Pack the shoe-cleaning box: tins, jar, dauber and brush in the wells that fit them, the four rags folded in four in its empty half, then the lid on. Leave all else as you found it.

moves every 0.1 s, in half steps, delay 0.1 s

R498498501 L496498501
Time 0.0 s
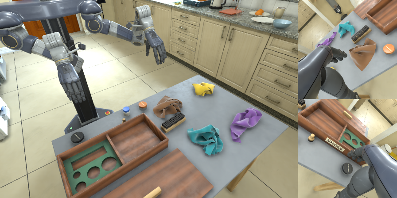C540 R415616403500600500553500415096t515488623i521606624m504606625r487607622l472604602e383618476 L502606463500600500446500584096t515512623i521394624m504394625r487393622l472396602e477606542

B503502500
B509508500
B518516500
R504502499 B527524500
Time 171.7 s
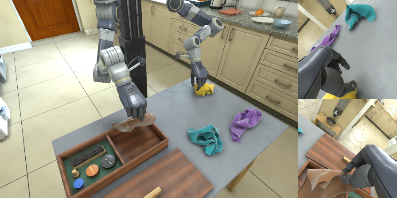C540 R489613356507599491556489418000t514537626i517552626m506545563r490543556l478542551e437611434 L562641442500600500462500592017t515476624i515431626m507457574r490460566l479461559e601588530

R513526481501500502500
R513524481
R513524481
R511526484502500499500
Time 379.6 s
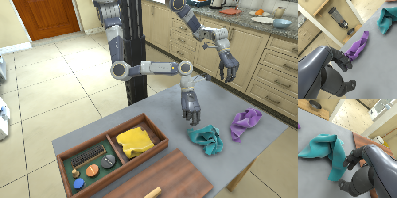C540 R546647381501600491513491401030t515524624i524569625m506569625r490540566l479539560e464603426 L599627440505598483471517594026t515474624i523433625m506433625r490460566l478461559e587603549

R501526478506498500500
R502524480506498500500
R502522482504498501500
R501522489
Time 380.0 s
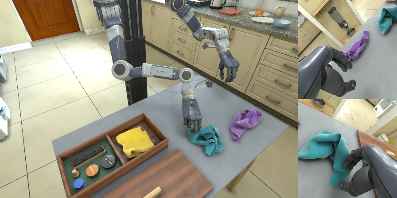C540 R547652377501600496514496401030t515524624i524569625m506569625r490540566l479539560e465603426 L599627440505598483471517594026t515474624i523433625m506433625r490460566l478461559e587603549

R500522494
R499522496
R497520499
R496520501
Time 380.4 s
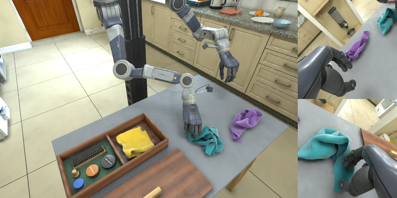C540 R548657376500600496515496401030t515524624i524569625m506569625r490540566l479539560e467602426 L599627440505598483471517594026t515474624i523433625m506433625r490460566l478461559e587603549

R498520501
R498510501
R496510501
hold
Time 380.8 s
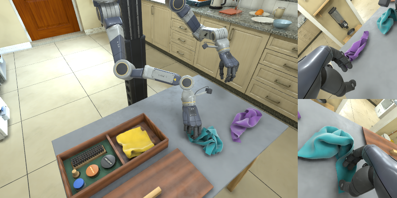C540 R548659376501600496515496401030t514524624i524569625m506569625r490540566l479539560e467603427 L599627441505598483471518594026t515474624i523433625m506433625r490460566l478461559e587603549

hold
R494500502t502500501
R494490506
R493490517
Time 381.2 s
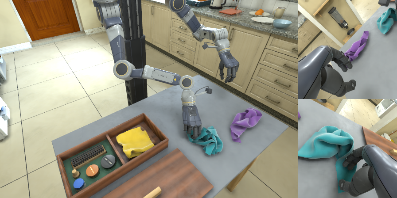C540 R547659376500600496515496401030t515524625i524569625m506569625r490540566l479539560e467603427 L600628440505598483471517594026t515474624i523433625m506433625r490460566l478461559e587603549

R492494526e488504502
R494506519500492500500
R496516508500486500500t499500499
R496514501
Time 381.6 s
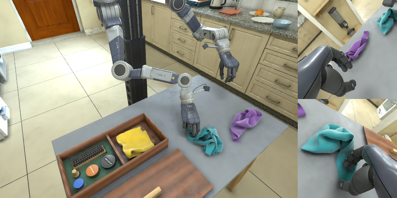C540 R547659380501600496519496402030t516524625i524569625m506569625r490540566l479539560e464604427 L599627440505598483471517594026t515474624i523433625m506433625r490460566l478461559e587603549

R496510501500498500500t499500500
hold
Rt500504500i500497500m500498500r500500499l500500499
Rt501510498i499495499m500495499r500500497l500500497
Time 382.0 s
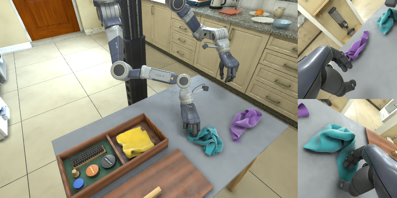C540 R547659380501600496521496402029t515525624i524569625m506569625r490540566l479539559e463605428 L599627440505598483471517594026t515474624i523433625m506433625r490460566l478461559e587603549

R496500501t501512498i499494499m500495499l501500497
R496492499t500508498i500497499r500500497
R489488498t500501500r500500497l501501498
R482494498t499490502i501506501m500505501r500500502l500500502
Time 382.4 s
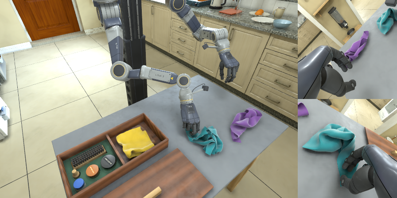C540 R546659380501600496521496402014t516535622i523563624m506564624r490540563l479539557e463605428 L600628440505598483471517594026t515474624i523433625m506433625r490460566l478461559e587603549

R485506499500494500500r500500502l500499503
R492512501500490500500
Rr500500502
Rt500498500l500500501
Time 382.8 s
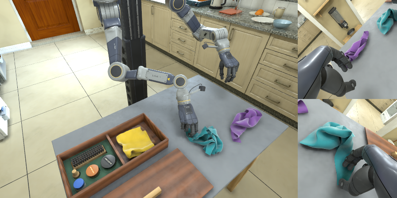C540 R544659380501600496525496403028t515527624i524569625m506569625r490540565l479539559e460606428 L599627440505598483471517594026t515474624i523433625m506433625r490460566l478461559e587603549

R498500501t500497501
Rt500496501
hold
R498500501t499497501
hold
R498502501
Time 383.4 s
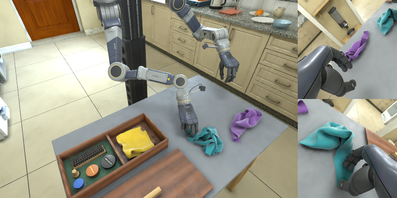C540 R544659379501600496525496403030t515524625i524569625m506569625r490540566l479539560e460606428 L599627440505598483471517594026t515474624i523433625m506433625r490460566l478461559e587603549

R496508501t500498500
R496512499
R494514500
hold
hold
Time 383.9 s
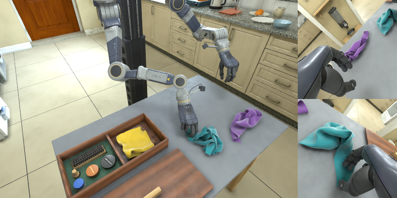C540 R544659379501600496525496403030t515524624i524569625m506569625r490540566l479539560e460606428 L599627440505598483471518594026t515474624i523433625m506433625r490460566l478461559e587603549

Ri500499500m500499500
Rt500504500i500495500m500496500
hold
Ri500495500m500496500
Rt500504500i500495500m500496500
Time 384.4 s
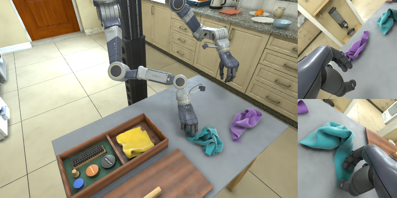C540 R544659379501600497525496403026t515525624i524565625m506566625r490540566l479539560e460606428 L599627440505598483471518594026t515474624i523433625m506433625r490460566l478461559e587603549

Rt500504500i500495500m500496500
Ri500495500m500495500
Rt500505500i500495500m500495500
Ri500495500m500495500
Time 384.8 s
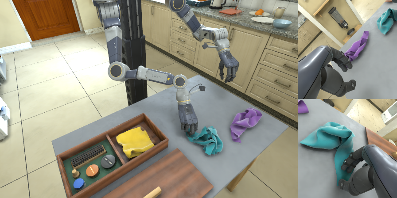C540 R544659379501600497525497403019t515525624i524559625m506560625r490540566l479539560e460606428 L599627440505598483471518594026t515474624i523433625m506433625r490460566l478461559e587603549

Rt500506500i500495500m500495500
Rt500507500i500494500m500495500
Rt500508500i500494500m500495500
Rt500509499i499494499m500495500
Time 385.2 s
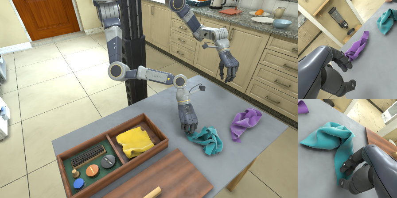C540 R544659379501600497525497403011t515527625i524552626m506554625r490540566l479539560e460606428 L599627441505598483471518594026t515474624i523433625m506433625r490460566l478461559e587603549

Rt500510499i499495499m500495500
Rt500509499m500495500
Rt501507500
Rt501507500
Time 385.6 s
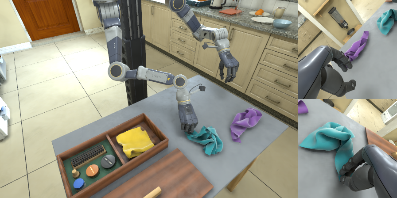C540 R544659379501600496525496403000t514535625i523547624m507548625r490540566l479539560e460606428 L599627440505598483471517594026t515474624i523433625m506433625r490460566l478461559e587603549

Rt501508499
Rt501509499
R496514499t501509499
Rt501509499i500502501
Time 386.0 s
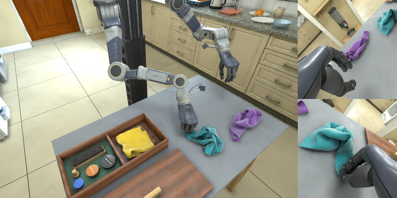C540 R544659379501600496525496403000t514538626i524547625m507548626r490540566l479539560e460606428 L599627440505598483471518594026t515474624i523433625m506433625r490460566l478461559e587603549

Rt501512496i499497499m499495497r500500499l500500499
Rt503523491i497490496m498490494r500500497l500500498
Rt504534485i495485493m498486491l501500497
Rt504533485m497486491r500500497
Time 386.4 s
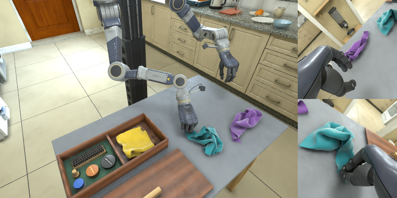C540 R544659379501600496525496403000t515542625i524546624m507547625r490540564l479539558e460606428 L599627440505598483471517594026t515474624i523433625m506433625r490460566l478461559e587603549

Rr500500497l501501497
Rm498486492r500500497
Rr500500497l500500498
Rr500500497l500500498
Rl500500498
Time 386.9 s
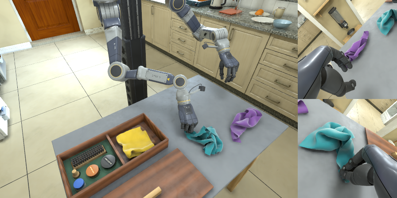C540 R544659379501600496525496403000t515543625i524546624m506547625r491540560l479539555e460606428 L599627440505598483471517594026t515474624i523433625m506433625r490460566l478461559e587603549

Rr499501498l500501498
hold
R496506501500500500500t503529487i496488494m498488492l500501499
R496496501t503527488i496489495m499489493r500501499l500501499
R497484503497498499500t503526489m498489494
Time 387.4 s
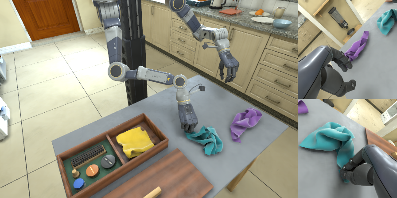C540 R544659379501600496525496403000t514543625i520549625m506547625r490541557l478541552e460606428 L600628440505598483471517594026t515474624i523433625m506433625r490460566l478461559e587603549

R497474503496496499500t503526489r500501499l500501499
R497470505496496499500t504526489m499490494r500502499
R499470504t503526489i501488495
R499472503497498499500t504526490
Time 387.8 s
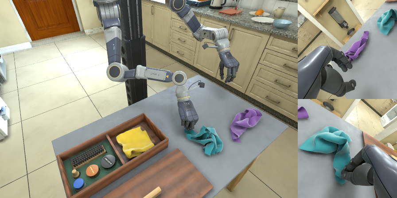C540 R544654380502600494528493404000t513542626i520548625m506546625r490542556l478542551e458606428 L599627440505598483471517594026t515474624i523433625m506433625r490460566l478461559e587603549

R499472503495496497500
R497478503t500499499i499505501m501504500r500500502l501499501
Rr500498505l501498504
R498496501r500498506l501498506
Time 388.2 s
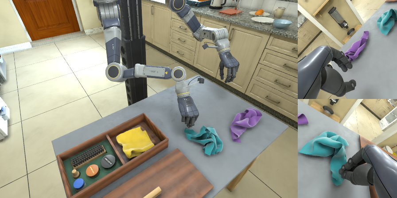C540 R544649380503600491529491405000t515543625i525548625m505549625r490543557l478541552e457606428 L599627440505598483471517594026t515474624i523433625m506433625r490460566l478461559e587603549

Rt502515495i497495498m500494497r500499503l500500503
Rt501510497i498496499m500496498r500501497l500501498
Rt500504499i499498500m500499500r500500497l500501498
Rt500501499i500498499m500501500r500500499
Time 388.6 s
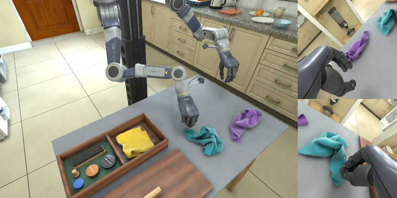C540 R544649380503600491529491405000t515544624i524551626m506549625r490542559l478541554e457606428 L599627440505598483471517594026t515474624i523433625m506433625r490460566l478461559e587603549

R498500501i500498499r500500502l500499502
Rt501502499i500499499r500500503l501499503
Rt501503499r500499503
hold
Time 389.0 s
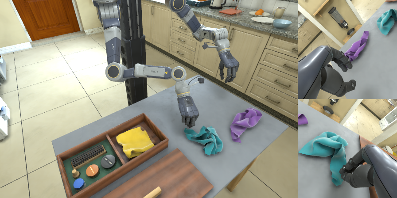C540 R544649380503600491529491405000t515542624i524548625m506550625r490541562l479540556e457606428 L599627440505598483471517594026t515474624i523433625m506433625r490460566l478461559e587603549

Rl500500501
Rr500500501
Ri500502500
hold
Rt500503498
Ri501502500m500499500
Rr500500499
R498500501500498500500l500500499
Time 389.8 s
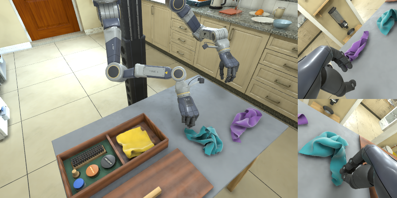C540 R544649380503600491529491405000t515542624i524549625m506550625r490541563l479540557e457606428 L599627440505598483471517594026t515474624i523433625m506433625r490460566l478461559e587603549

R498500501500486500500t500500499i502505501m500504501
R498500501500472500500t500491500i502512501m500512501r500500502l500500501e477496493
R498500501500466500500t500484501i502515501m500515501
R498498501500466500500i500516500m500513500l500500502
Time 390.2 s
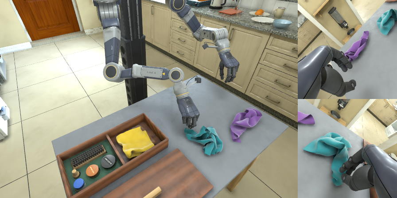C540 R544649380504600492546491412011t515533624i525558626m506560625r490540564l478540558e453606427 L599627440505598483471517594026t515474624i523433625m506433625r490460566l478461559e587603549

R498500501500464500500t500492500r500500502
R498500501500464500500i499505500l500500501
R498500501502466499500i499501499
R498500501502466499500
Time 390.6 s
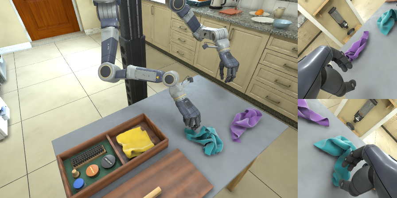C540 R544649380505600493566492425027t515526624i525568626m506567625r490540566l478540559e449605426 L599627440505598483471517594026t515474624i523433625m506433625r490460566l478461559e587603549

R498502501500464500500e484480478
R498502501500464500500t500501500
R498500501503464501500t500501501i500499500
R498500501501464502500
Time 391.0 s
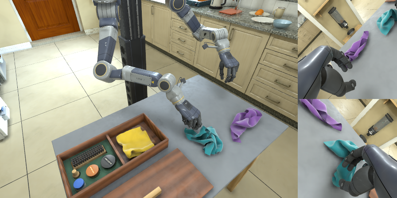C540 R544650380506600496585493448026t515526624i524567625m506567625r490540566l478540559e445600421 L599627440505598483471517594026t515474624i523433625m506433625r490460566l478461559e587603549

R501500502500466500500
R499500503502466499500
R498500501500466500500
R498504501500466500500
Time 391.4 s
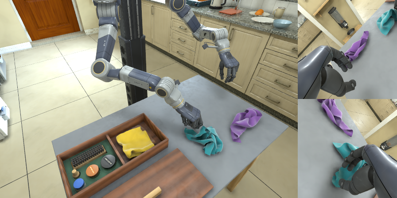C540 R545651380506600498596493473025t515527625i524567625m506567625r490540566l478540559e445597418 L599627440505598483471517594026t515474624i523433625m506433625r490460566l478461559e587603549

R498506501500466500500
R499506503500466500500
R499506503500466500500
R500506500500466500500
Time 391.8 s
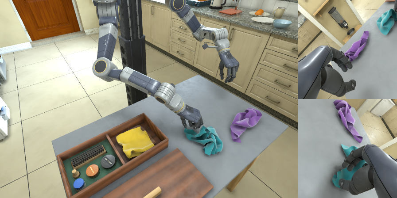C540 R545652380506600500600494495025t515527625i524567625m506567625r490540566l478540559e447595417 L599627440505598483471517594026t515474624i523433625m506433625r490460566l478461559e587603549

R500506500500466500500
R499506503500466500500e534482488
R498506501500466500500
R498506501500466500500
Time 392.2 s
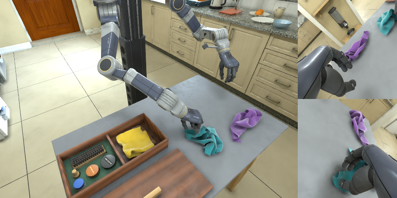C540 R545654380506600501597494521025t515527625i524567625m506567625r490540566l478540559e454593415 L599627440505598483471517594026t515474624i523433625m506433625r490460566l478461559e587603549

R499506503498466501500
R499506503498468501500
R498502501500480500500
hold
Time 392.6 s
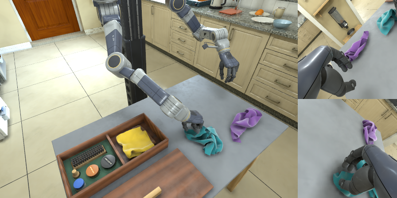C540 R545655380506600503589494544025t515527625i524567625m506567625r490540566l478540559e464588414 L599627440505598483471517594026t515474624i523433625m506433625r490460566l478461559e587603549

hold
R497498503
hold
R499506503
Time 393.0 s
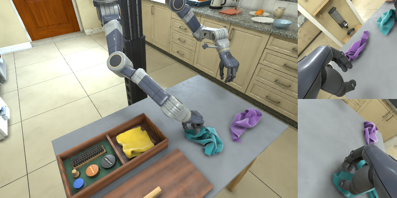C540 R545655380506600503589494545025t515527625i524567625m506567625r490540566l478540559e465588414 L599627440505598483471517594026t515474624i523433625m506433625r490460566l478461559e587603549

R501512504
R501514504
R499514503
R499514503
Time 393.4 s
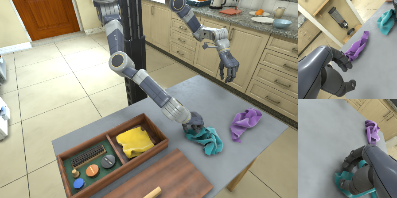C540 R545659380505600503589494545025t515527625i524567625m506567625r490540566l478540559e468588415 L599627440505598483471517594026t515474624i523433625m506433625r490460566l478461559e587603549

R499512503
R497514503
hold
hold
